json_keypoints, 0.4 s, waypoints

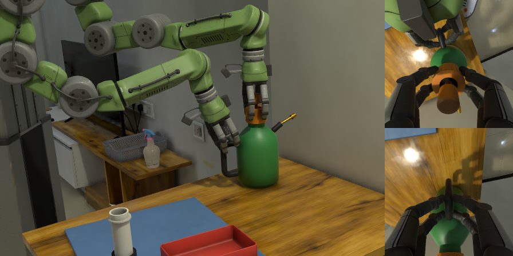R 519 12 131, 30 17 -94, -49 87 0, 10, tips 18 -13 146, 18 13 146, -18 13 146, -18 -13 146. L 596 56 210, 0 0 -100, -23 97 0, 37, tips 19 26 146, 18 -27 146, -18 -29 146, -18 28 146. Base. Camera 692 -1362 580, -19 94 -27, 98 17 -8
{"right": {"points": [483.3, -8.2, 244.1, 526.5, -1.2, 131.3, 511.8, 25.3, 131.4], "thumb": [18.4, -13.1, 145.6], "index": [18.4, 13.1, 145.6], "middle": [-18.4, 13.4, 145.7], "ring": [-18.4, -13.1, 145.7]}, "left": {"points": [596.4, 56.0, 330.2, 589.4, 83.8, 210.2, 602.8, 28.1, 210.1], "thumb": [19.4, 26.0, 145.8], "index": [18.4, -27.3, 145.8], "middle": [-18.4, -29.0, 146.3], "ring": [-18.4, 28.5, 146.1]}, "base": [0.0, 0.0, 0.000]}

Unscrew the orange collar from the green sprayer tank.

{"right": {"points": [482.6, -8.4, 244.0, 523.3, 3.1, 131.3, 513.5, 20.5, 131.3], "thumb": [18.4, 10.4, 132.8], "index": [18.4, -19.9, 126.1], "middle": [-18.4, -20.9, 125.8], "ring": [-18.4, 20.4, 125.7]}, "left": {"points": [596.6, 55.8, 331.0, 577.7, 64.0, 210.9, 616.6, 47.4, 211.1], "thumb": [18.5, 1.3, 136.6], "index": [18.4, 7.7, 130.3], "middle": [-18.4, 8.8, 130.7], "ring": [-18.4, -8.2, 130.7]}, "base": [0.0, 0.2, 0.000]}
